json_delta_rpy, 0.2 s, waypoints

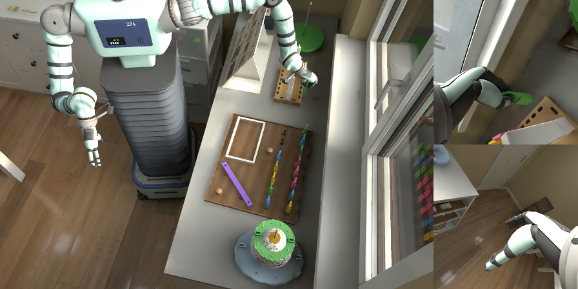R 456 -100 293, 0 0 -100, 100 0 0, 81, tips 13 -10 103, 18 89 104, 3 90 105. L 58 741 138, -24 9 -97, -31 -95 -1, 3, tips 12 -29 104, 17 -44 105, 3 -45 105. Base. Camera 1122 331 1405, -52 -1 -85, 3 100 -3

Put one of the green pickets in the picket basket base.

{"right": {"position": {"x": -0.1, "y": 0.0, "z": 0.1}, "rotation": {"roll": 0.0, "pitch": -0.1, "yaw": 0.0}, "thumb": {"thumb_x": -0.1, "thumb_y": 0.0, "thumb_z": 0.0}}, "left": {"position": {"x": -48.6, "y": 5.9, "z": -5.0}, "rotation": {"roll": -0.5, "pitch": 0.2, "yaw": 1.0}, "grip": 0.00, "thumb": {"thumb_x": 1.4, "thumb_y": -10.4, "thumb_z": -3.4}, "index": {"index_x": -0.4, "index_y": 8.0, "index_z": -3.2}, "middle": {"middle_x": 0.4, "middle_y": 3.8, "middle_z": -1.9}}, "base": {"forward": -0.1, "left": 0.1, "turn_left": 0.0}}
